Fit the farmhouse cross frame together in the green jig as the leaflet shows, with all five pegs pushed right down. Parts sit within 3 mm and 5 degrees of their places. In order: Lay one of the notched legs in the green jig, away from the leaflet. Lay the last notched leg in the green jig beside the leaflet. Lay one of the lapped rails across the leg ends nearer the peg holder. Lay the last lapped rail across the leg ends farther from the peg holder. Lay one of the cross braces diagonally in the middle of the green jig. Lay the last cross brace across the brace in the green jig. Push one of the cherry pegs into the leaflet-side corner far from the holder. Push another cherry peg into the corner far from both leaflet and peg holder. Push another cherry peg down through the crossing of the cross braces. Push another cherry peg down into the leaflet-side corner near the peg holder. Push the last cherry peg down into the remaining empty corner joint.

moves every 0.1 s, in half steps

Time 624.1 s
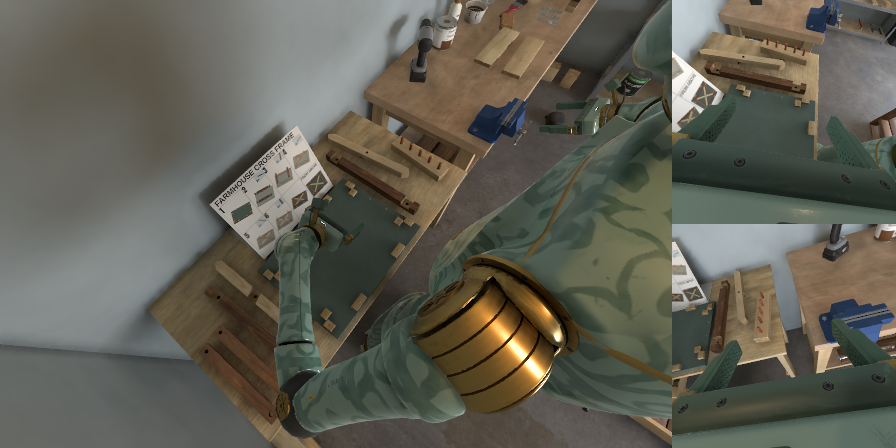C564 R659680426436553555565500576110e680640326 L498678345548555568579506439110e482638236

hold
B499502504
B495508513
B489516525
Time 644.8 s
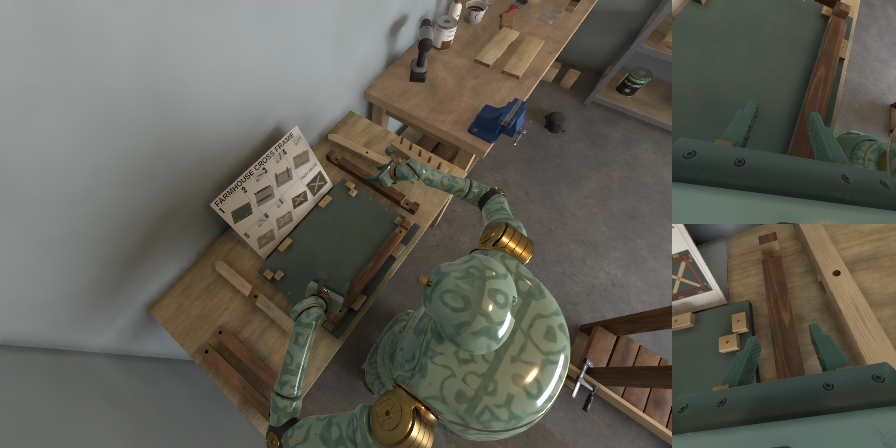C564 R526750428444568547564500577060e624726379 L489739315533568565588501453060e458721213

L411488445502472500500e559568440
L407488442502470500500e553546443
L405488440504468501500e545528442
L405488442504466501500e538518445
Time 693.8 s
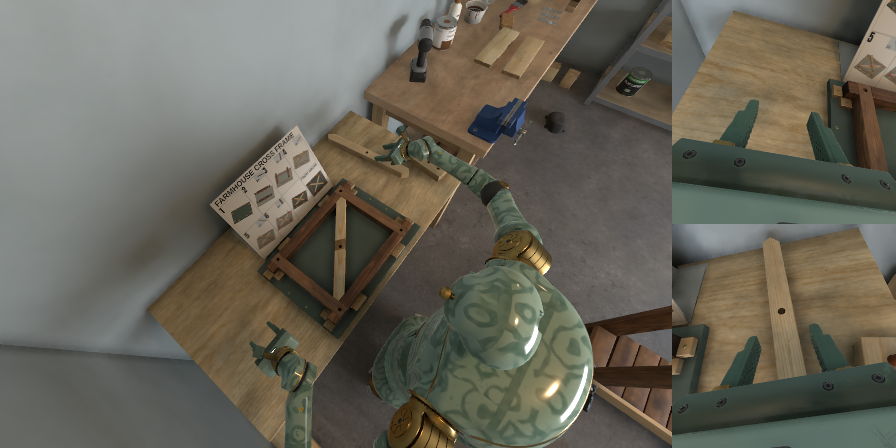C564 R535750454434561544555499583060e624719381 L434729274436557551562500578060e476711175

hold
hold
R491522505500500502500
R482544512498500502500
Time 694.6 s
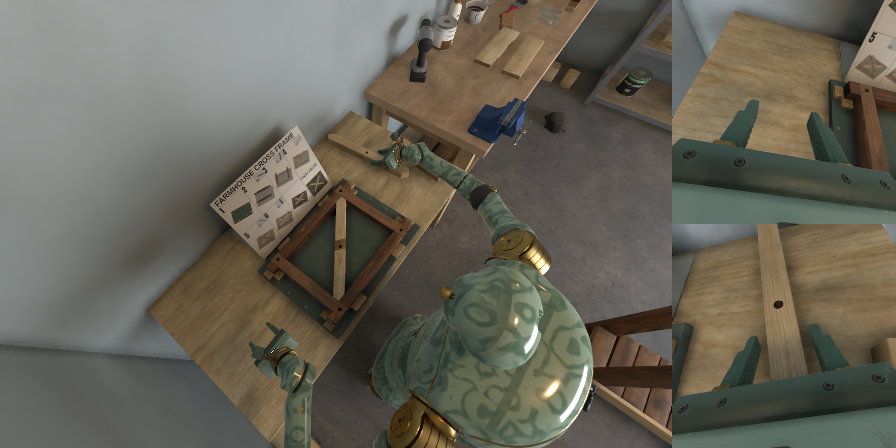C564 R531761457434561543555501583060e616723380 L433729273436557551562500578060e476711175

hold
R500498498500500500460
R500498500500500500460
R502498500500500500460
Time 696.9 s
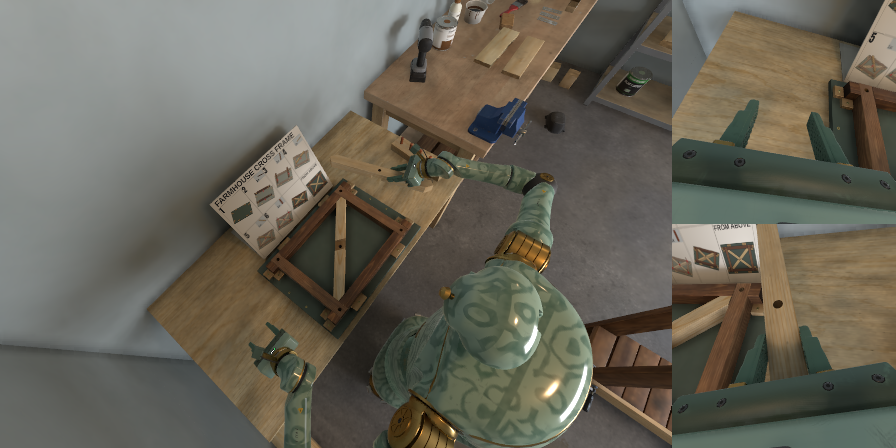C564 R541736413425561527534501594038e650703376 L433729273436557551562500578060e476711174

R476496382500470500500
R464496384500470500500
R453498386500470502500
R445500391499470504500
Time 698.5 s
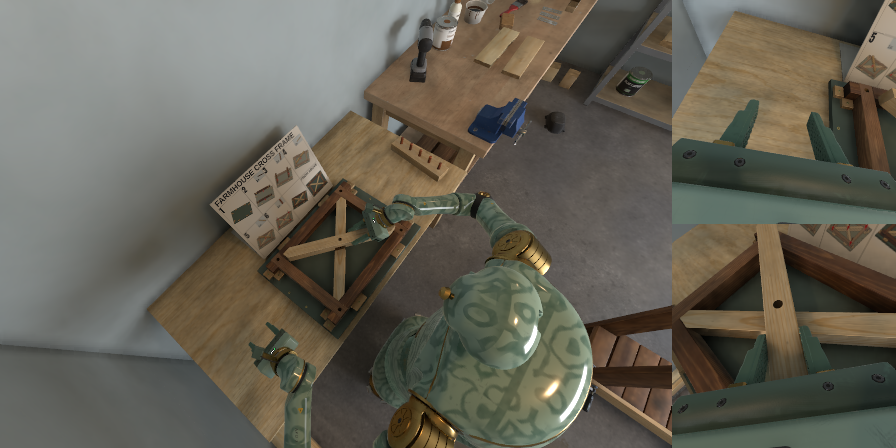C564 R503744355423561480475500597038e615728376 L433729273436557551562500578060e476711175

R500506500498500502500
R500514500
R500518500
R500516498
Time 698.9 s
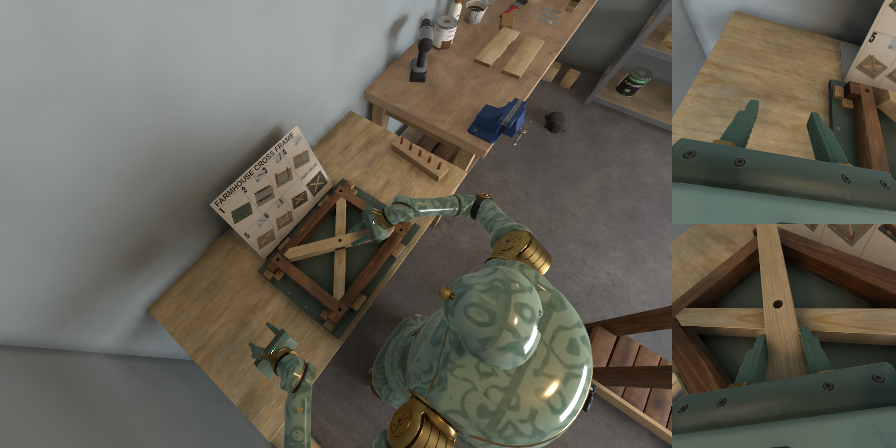C564 R503747355423561480475501597038e615730375 L433729273436557551562500578060e476711175

R500516498
R500516500
R500510500
hold
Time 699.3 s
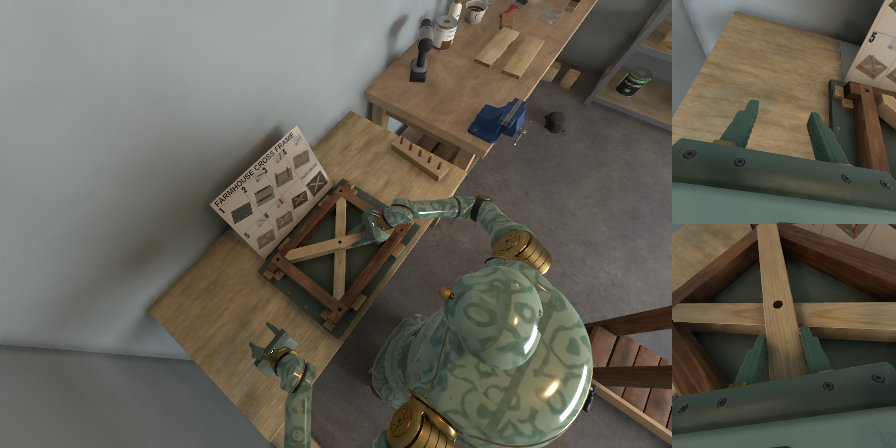C564 R502751355423561480475501597038e615731374 L433729273436557551562500578060e476711175

hold
hold
R502504500
R502512500
R502518498
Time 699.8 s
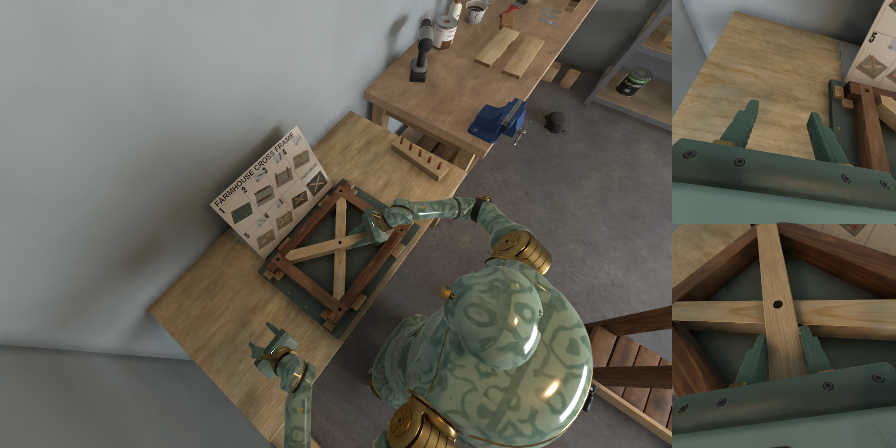C564 R502752355423560480475501597038e616731374 L433729273436557551562500578060e476711175

R500516498
R500508500
hold
R502498500
hold
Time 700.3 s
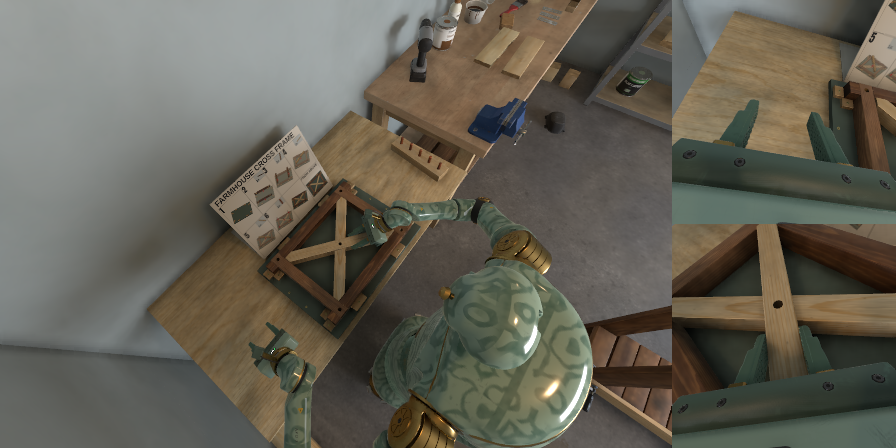C564 R503755355423561480475501597038e616732373 L433729273436557551562500578060e476711175

hold
R500504500
R500512500500500500516
R500512498
hold
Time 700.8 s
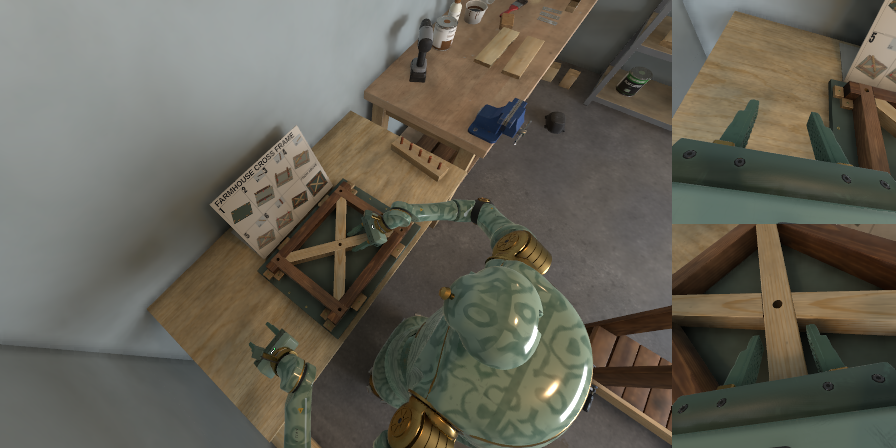C564 R502756355423561480475501597054e616733372 L433729273436557551562500578060e476711175

hold
R504494501
R510472503
R519452511500502502500
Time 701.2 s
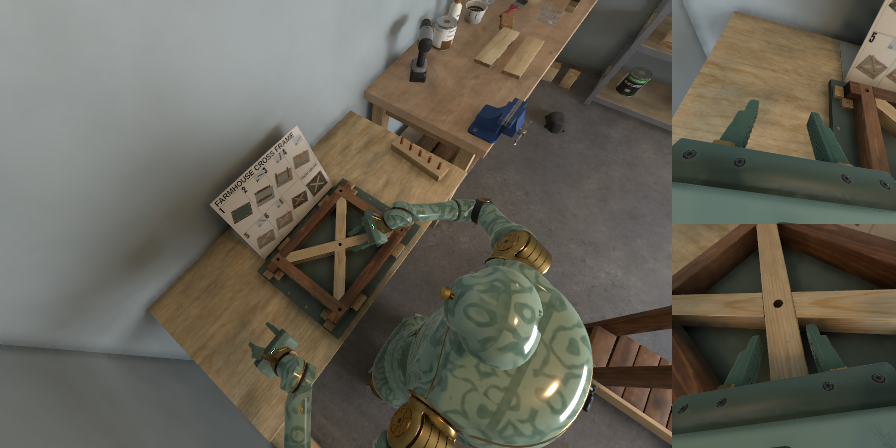C564 R503754355423561480475501597054e617732373 L433729273436557551562500578060e476711175

R542452532502510502500
R565466554502520500496
R578482566500524500500
R581490572500526502500
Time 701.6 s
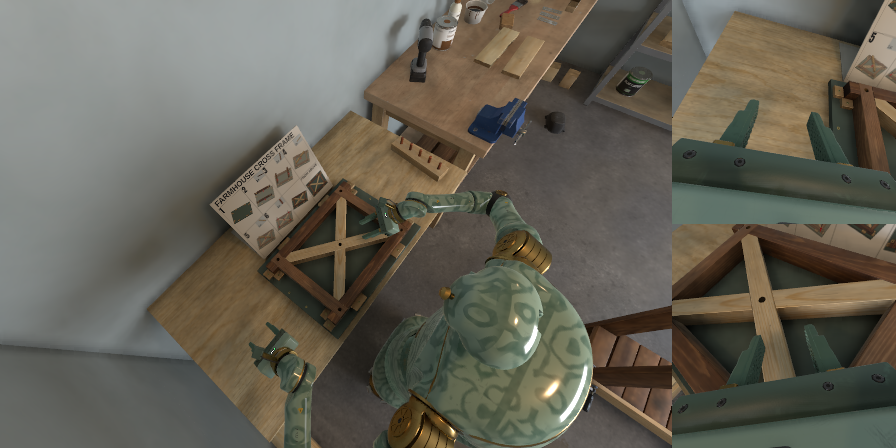C564 R515747365421560489487501599050e630725376 L433729273436557551562500578060e476711174

R582494574502528502500
R582496574502528502496
R582496574500528502500e583434485
R582496574500526502500e575434480 L500498500500498500500
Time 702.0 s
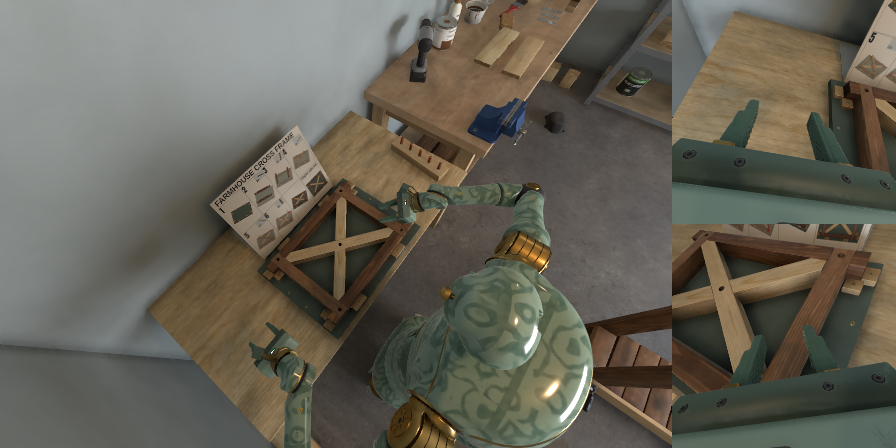C564 R530746379419559504505500600046e649712374 L433729273436557551562500578060e476711174

R583496572502526502500e567460467
R583496572502528502496e561492452
R584496575502528500500e555512443
R588496577502530500500e547518440
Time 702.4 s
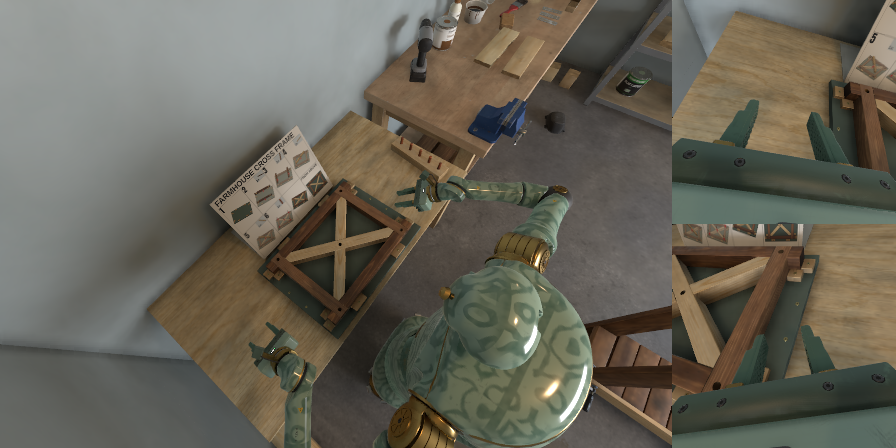C564 R549745396421558521526500597042e662707365 L433729273435557551562500579060e476712175

R588498577502530500500
R588498577500530502496
R588496577500528502500
R590498577500530502500
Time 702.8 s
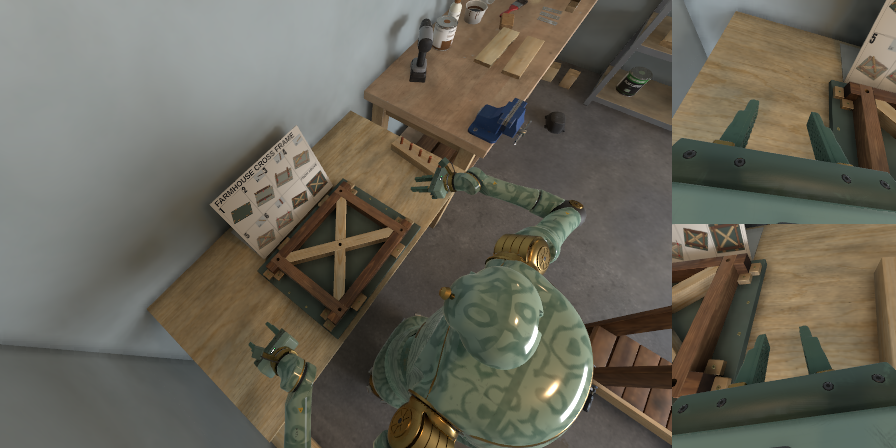C564 R566744412426557536544500590038e669711354 L433729273435557551562500579060e476711175

R590498577502530500500
R590498575502530500495e514506472
R589498573502528500500e511502479
R587498571500528502500e506504485
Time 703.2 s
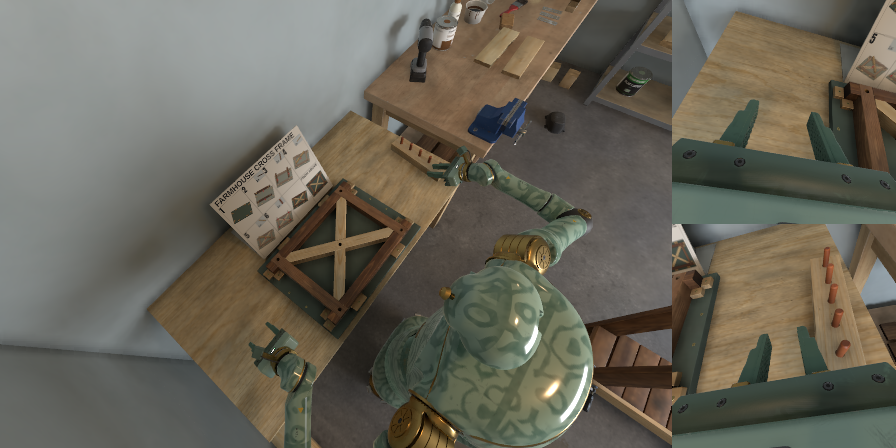C564 R585743427435556551561500579033e672712349 L433729273435557551562500579060e476712175

R572498561500524502500e503504490
R554498546502518500500
R531498525502510500500
R513500508
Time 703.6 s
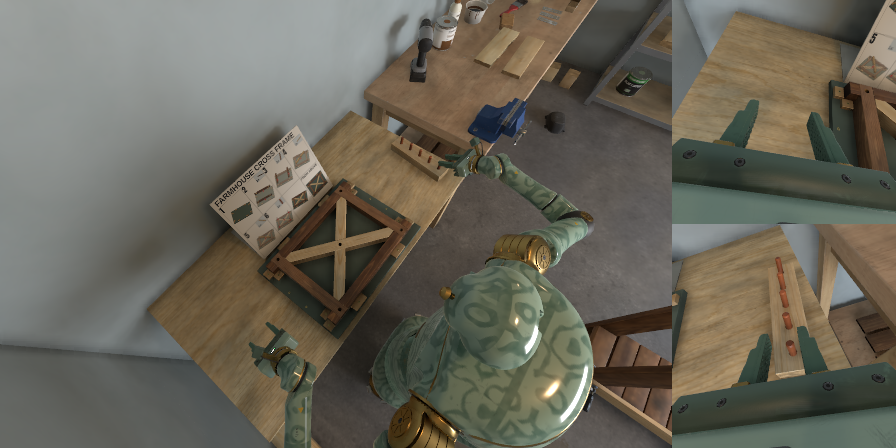C564 R596743437441555559571500571033e673712347 L433729273435557550562500579060e476711175

hold
hold
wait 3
R498500500
hold
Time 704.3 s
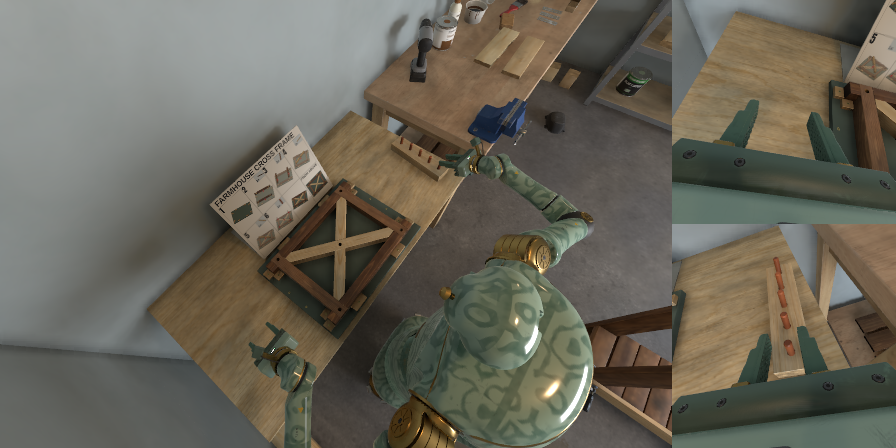C564 R596743437441555559571500570033e672713347 L433729273435557550562500579060e476712175

hold
hold
R497516504498502500500
R495532507
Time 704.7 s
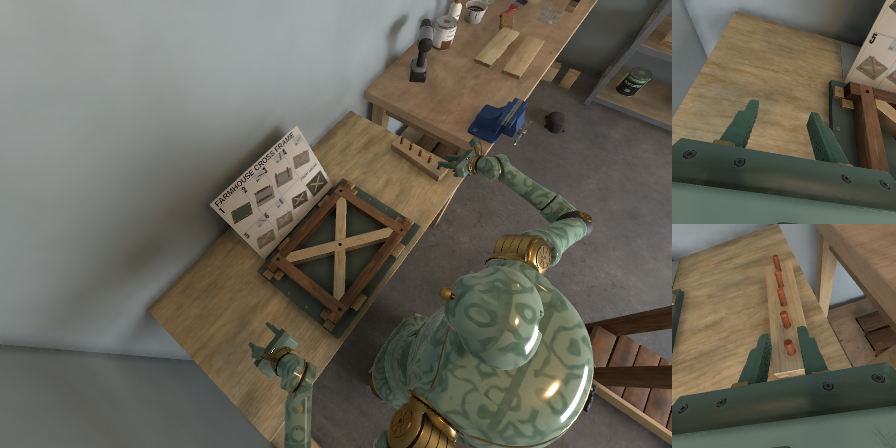C564 R596745438442556559572501570033e672713348 L433729273435557551562500579060e476711175

R494538511
R495532509
R495518505
R498506500
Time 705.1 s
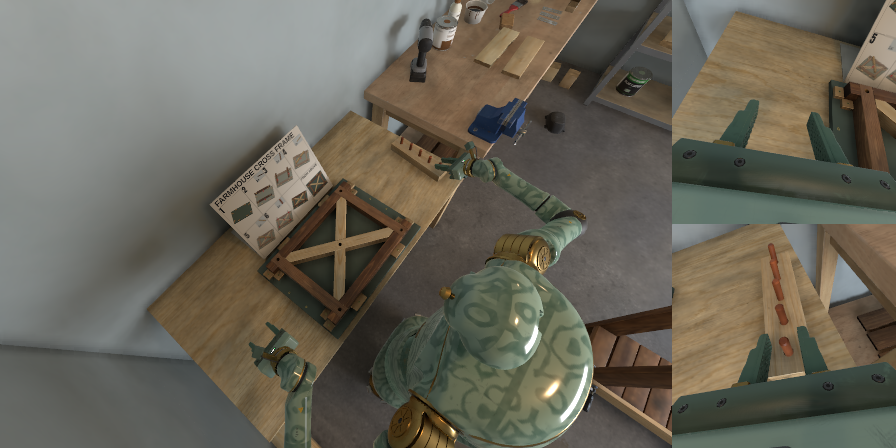C564 R594751439442556559572501570033e670715349 L433729273435557550562500579060e476712175

hold
R502500500500500500467
hold
R500498500
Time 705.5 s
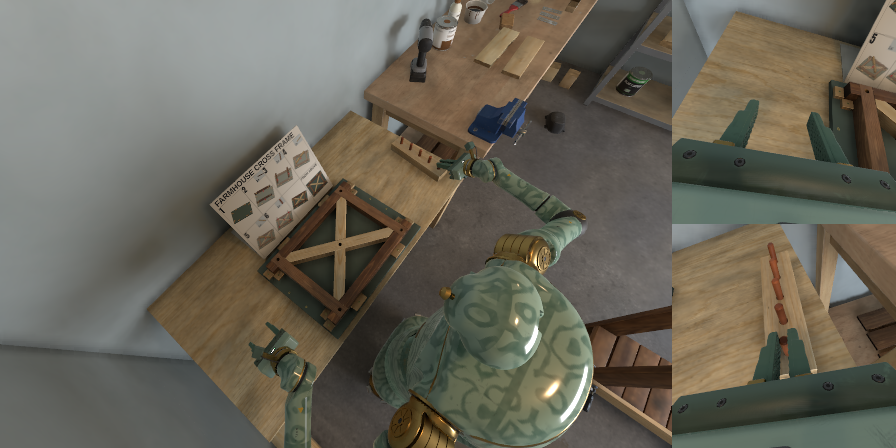C564 R594751439442556559572501570010e670715349 L433729273435557550562500579060e476711175

hold
hold
hold
R500472500
R495444495
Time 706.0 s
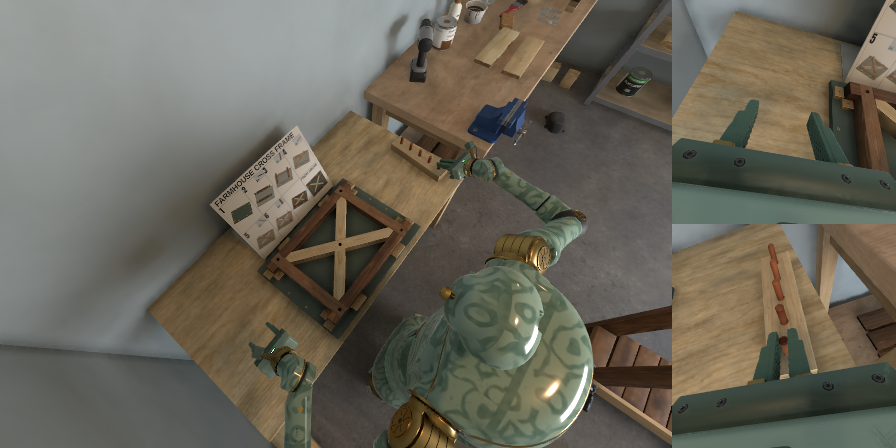C564 R594749439442555559572501570010e670714349 L433729273435557550562500579060e476712175

R471436480500494500500
R443446464500486500500
R418466452500482500500
R407486444500480500500
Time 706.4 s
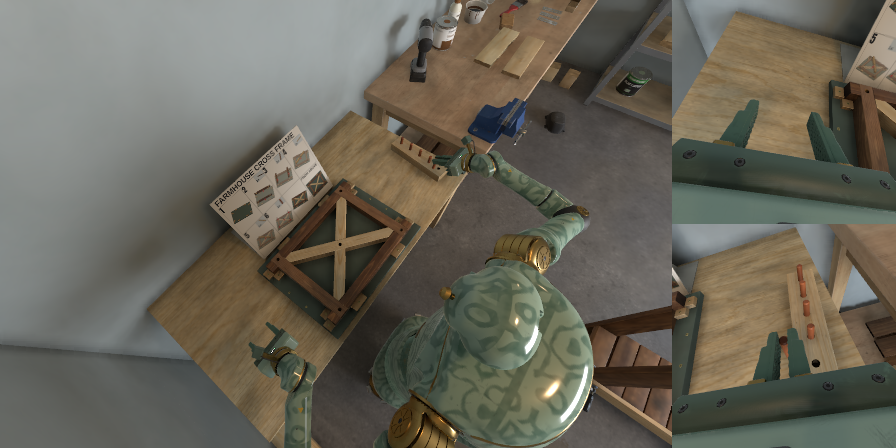C564 R584738433438556555566500575010e670711352 L433729273435557550562500579060e476712175

R401496440500478500500e483488534
R402496438500478502500e478482541
R402496438500478502500e473484545
R402496438500478500500e467482550
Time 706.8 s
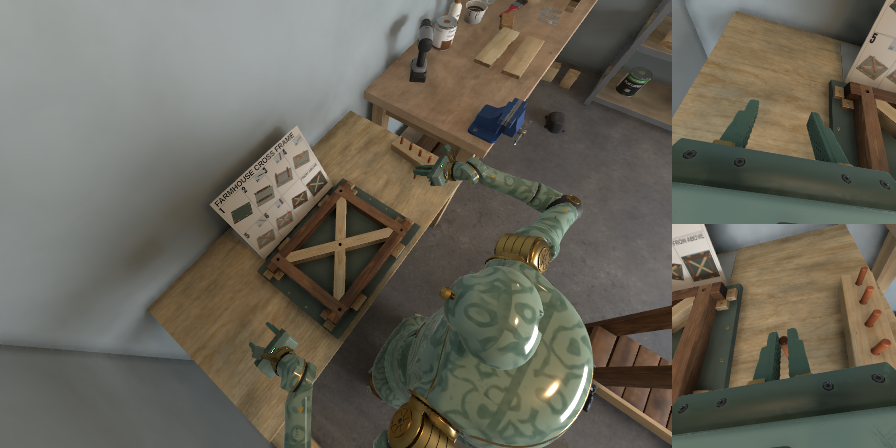C564 R564738420430556545554501584010e665708361 L433729273435557550562500579060e476712175

R401496440500480500500e458474557
R403496440500480500500
R409496443500480502500
R420498448500482502500e448504539
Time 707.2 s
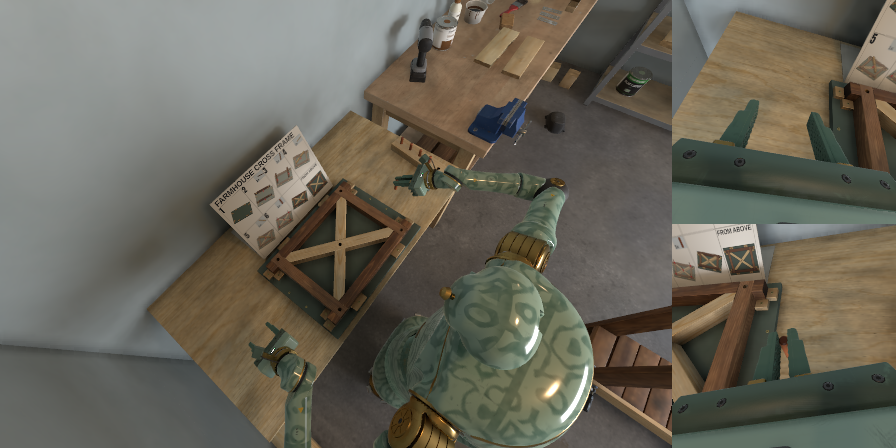C564 R544737408424556535542500591010e656703373 L433729273435557550562500579060e476711175

R418498448500484500500e440542528
R411498443500484500500e425570520
R403496440500482500500
R402496438498480500500
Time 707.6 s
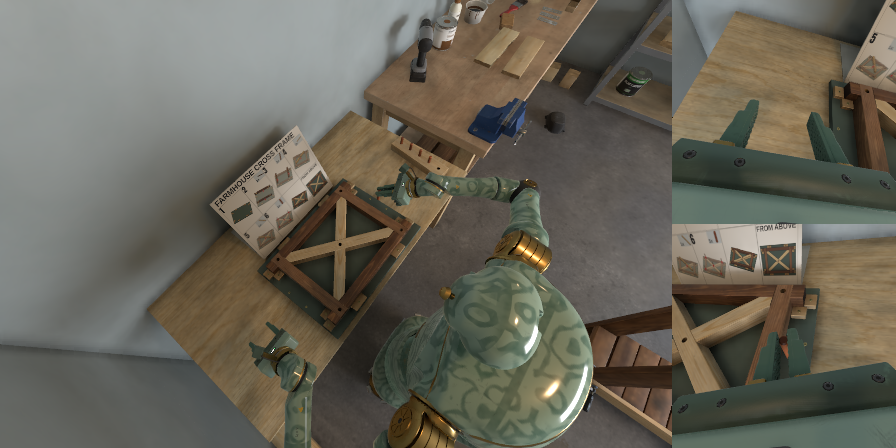C564 R525737396421556526531500595010e641715377 L433729273435557550562500579060e476712175

R402494438500480500500
R404494438500482502500
R404496438500484502500
R406496438500484500500
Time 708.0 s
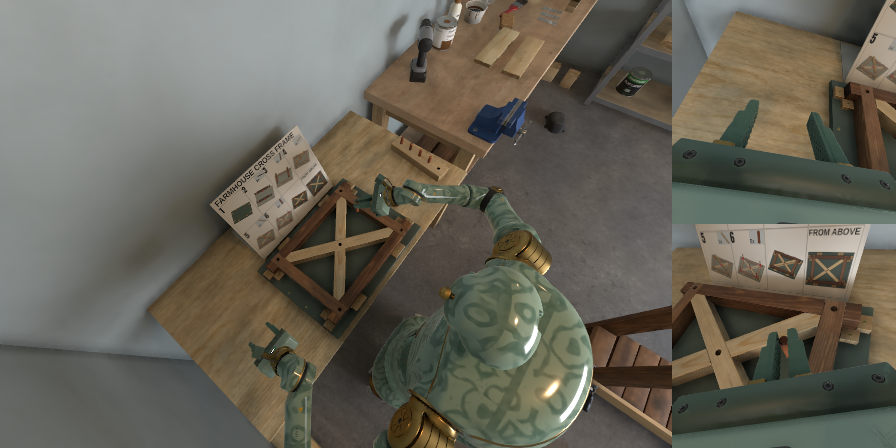C564 R505736383418555515518501598010e620725378 L433729273435557550562500579060e476712175

R405496440500484500500
R405496440500486500500
R405496440500486502500
R407496440500486502500
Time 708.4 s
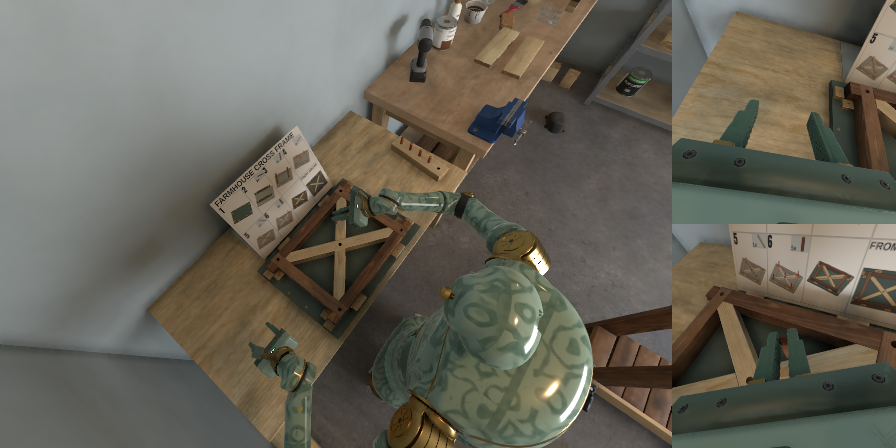C564 R485735370417555506507500600010e598728376 L433729273435557550562500579060e476712175

R407498442498488500500
R407498442498488500500
R407496440500488500500
R407496440500490502500
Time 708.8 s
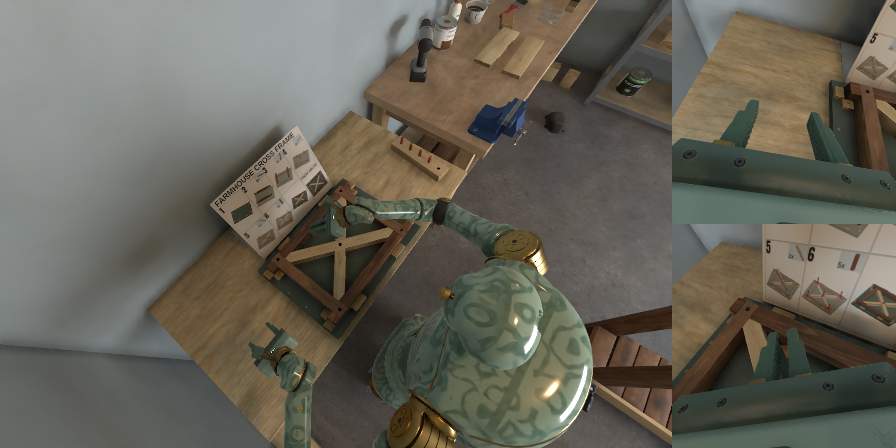C564 R467735360417556499499501600010e579727370 L433729273435557550562500579060e476712175

R407496442500490502500
R407498442500492502500
R407498444500494500500
R407500442498494500500e418454452
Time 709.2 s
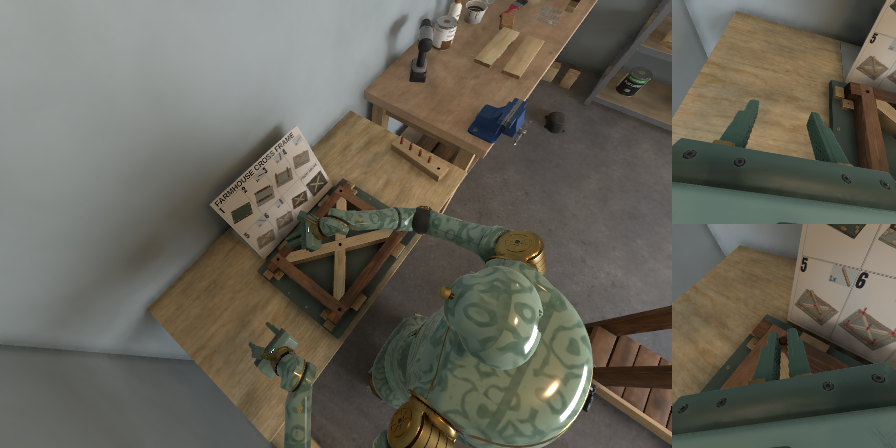C564 R445734345417556492491500600010e560722359 L433729273435557550562500579060e476712175

R428512455e439460461
R457530476500498502500e468486467
R481534491
hold
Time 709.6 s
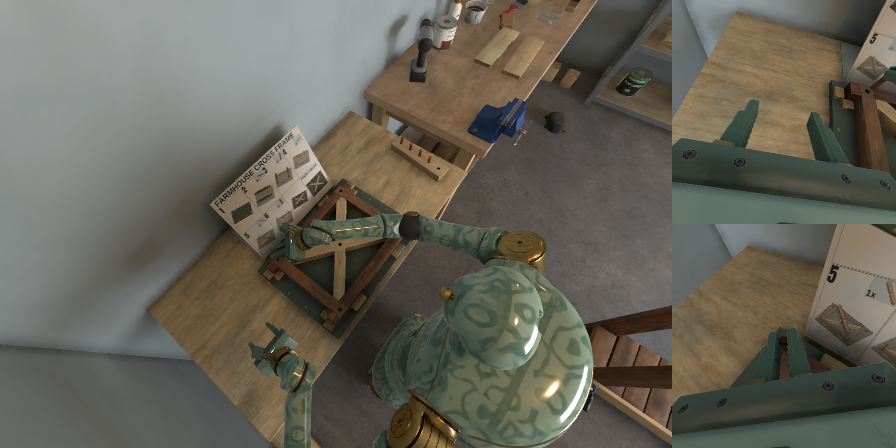C564 R434738339417555490488500599010e551717352 L433729273435557550562500579060e476711175

hold
R502502500
hold
R502500500
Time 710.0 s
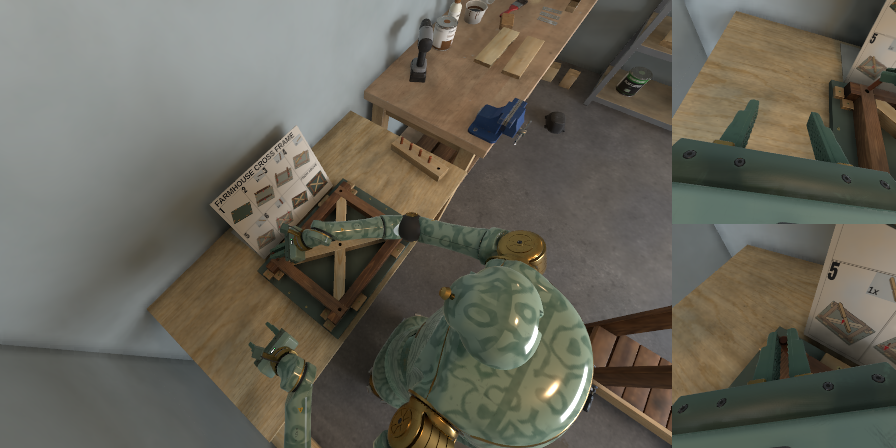C564 R434739339417555490489500599010e551718352 L433729273435557550562500579060e476711175

R502500500
R502508502
R502516502
R502522500
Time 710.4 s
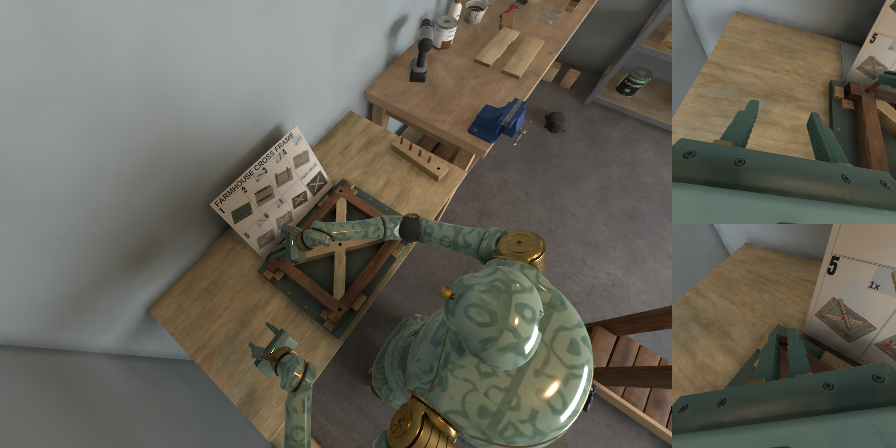C564 R434742339417555490489501599010e551718352 L433729273435557550562500579060e476711175

R502526500
R502530500
R502534500
R500534500
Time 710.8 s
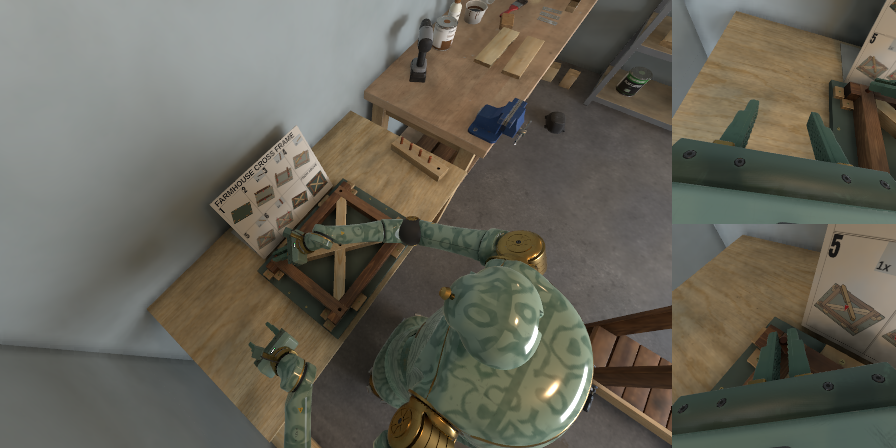C564 R434748339417555490489501599010e552721350 L433729273435557550562500579060e476711175

R500530498
R502518498
hold
hold
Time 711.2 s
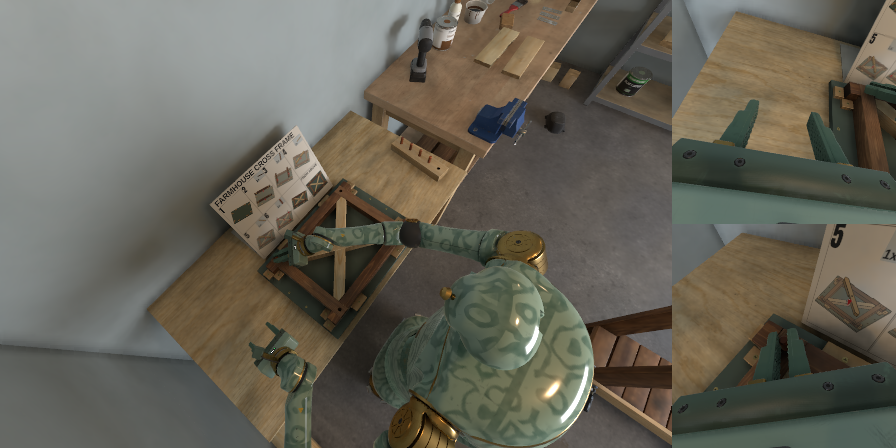C564 R434751339416554490489500599010e552722349 L433729273435557551562500579060e476711175

R502506500499500496520
hold
hold
hold
hold
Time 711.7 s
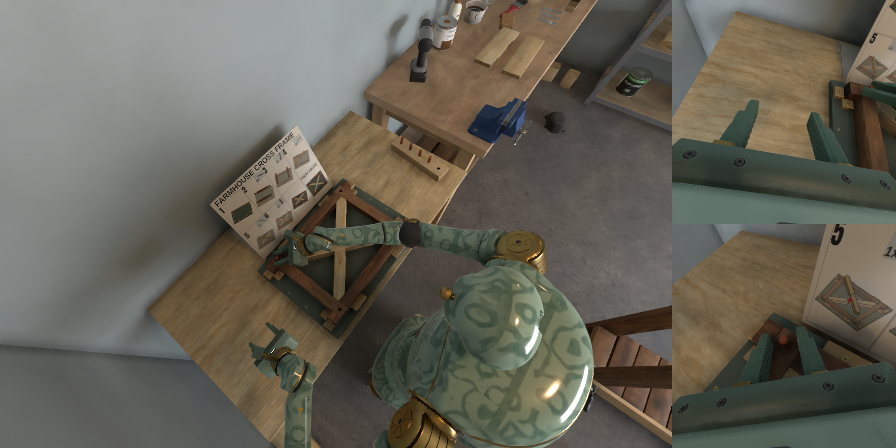C564 R434751339417555490489501599030e552722349 L433729273435557551562500579060e476711175

R506486503
R515462506
R536448519500504500500
R563456539500510500500
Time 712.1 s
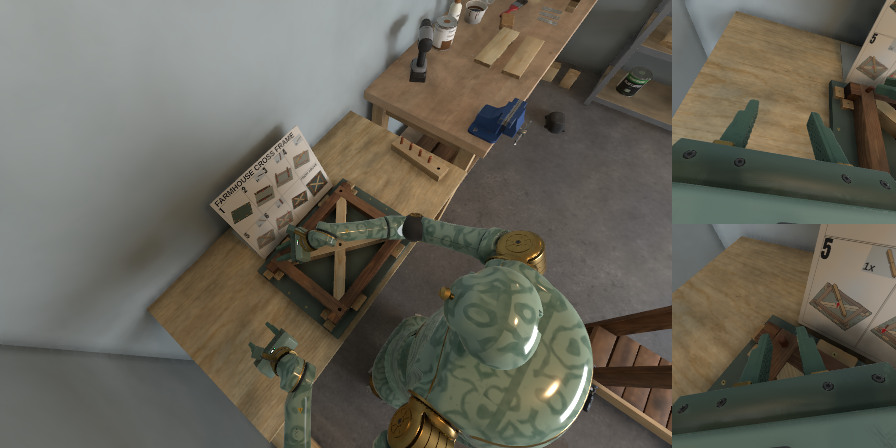C564 R439744342417555492491501600030e555722354 L433729273435557551562500579060e476711175

R583472556500514500500
R590484563500516500500 L502500500
R590490563500516500500
R590490563500514500500
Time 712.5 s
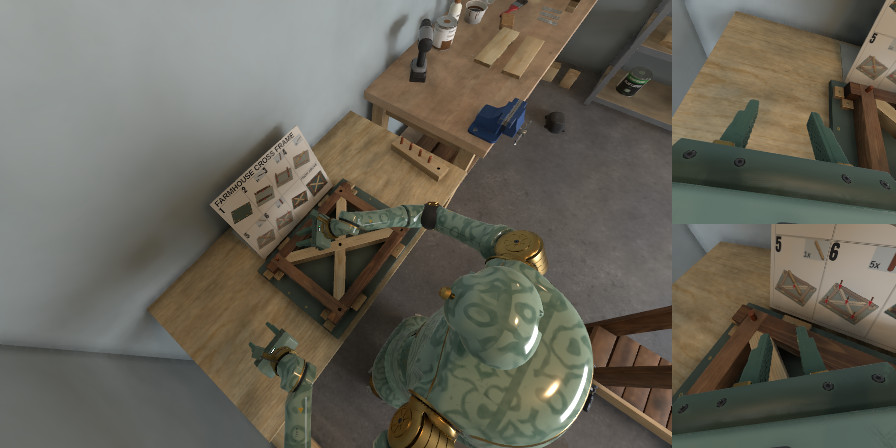C564 R458741354417555501502500600030e571726366 L433729273435557551562500579060e476711175

R592492566498514498500
R594492566498516498500
R592492566500516498500
R592492566500516500500
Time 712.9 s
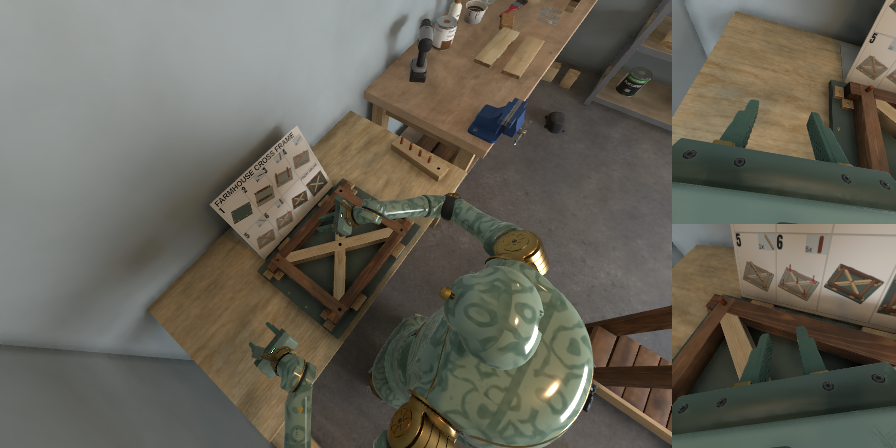C564 R477739368418556510513501599030e589726374 L433729273435557551562500579060e476711175

R592492566500516500500
R592492566500516498500
R592492566500516498500
R592492564500516500500
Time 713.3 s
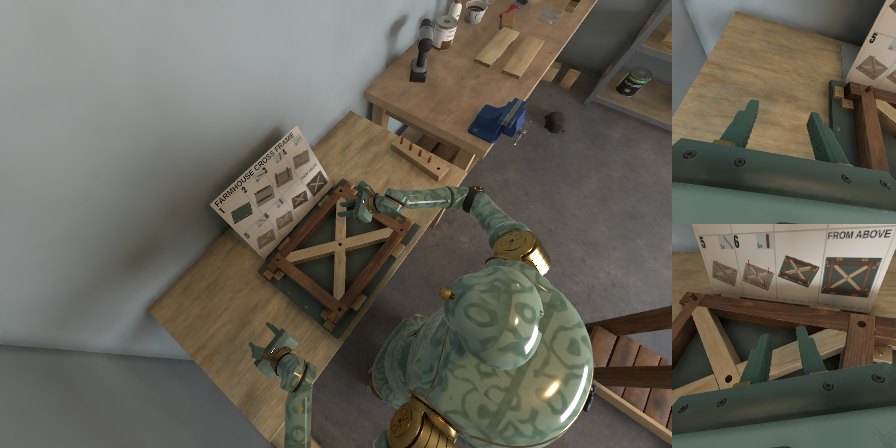C564 R496737382420556520524501597030e607724379 L433729273435557551562500579060e476711175

R592492564500516500500
R592490566500516498500e591458511
R592490566500516498500e590450509
R592492564500516500500
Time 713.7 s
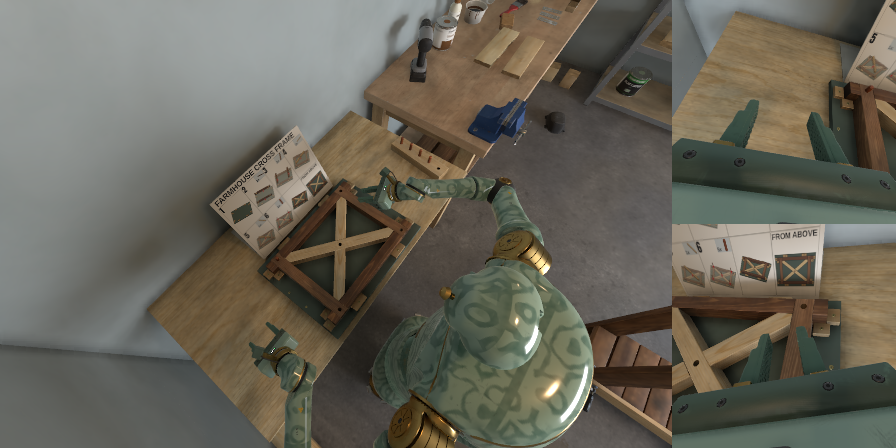C564 R515736395423557529535501594030e627716382 L433729273436557551562500579060e476711175

R581494556500514500500
R565492543500510498500
R540496528500508498500
R516498512
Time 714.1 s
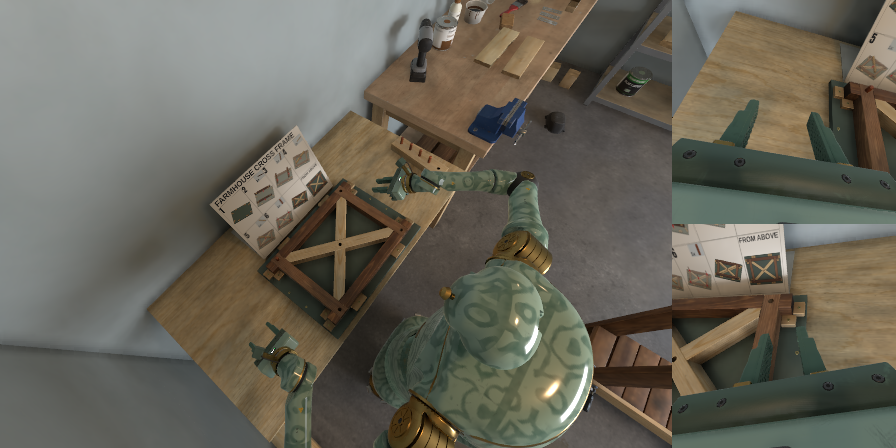C564 R526735403425557534542501591030e640707381 L433729273435557551562500579060e476712175

hold
hold
hold
Re500506498
Re499526490
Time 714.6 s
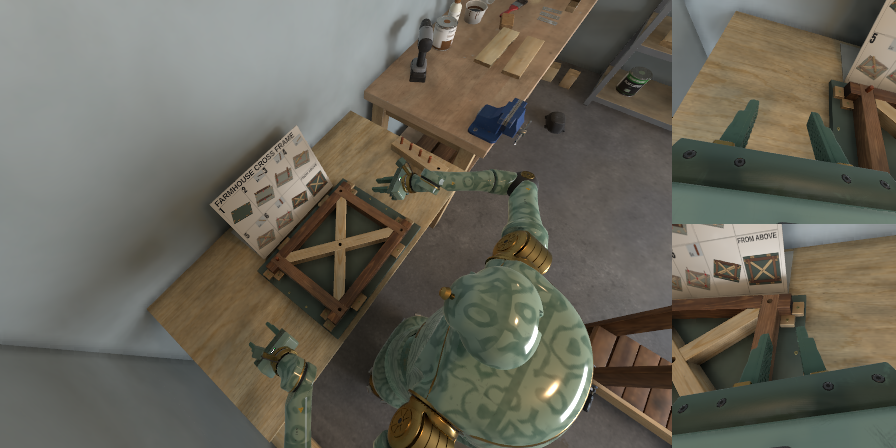C564 R526735404425557534542500591030e640707381 L433729273435557550562500579060e476712175

Re496544483
Re493550481
Re491548480
hold
